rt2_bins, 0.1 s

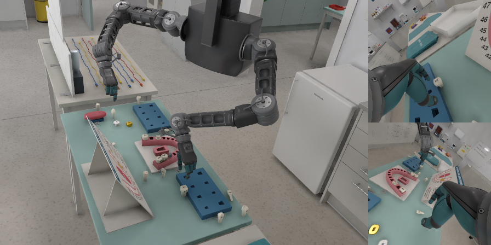R 414 -317 240, 0 1 -100, 48 88 1, 29, tips 15 17 124, 15 77 125, 6 44 74, -10 40 66. L 497 187 100, 0 0 -100, -46 -89 0, 31, tips 15 -15 124, 15 -79 125, 6 -43 74, -10 -40 66. Base. Camera 1443 750 1082, -71 -44 -55, -58 81 9

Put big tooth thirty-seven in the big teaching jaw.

0 128 128 128 128 128 128 179 128 128 128 128 128 128 128 128 128 128 128 128 131 136 127 129 128 125 171 128 128 128 128 128 128 128 128 128 128 128 128 128 128 128
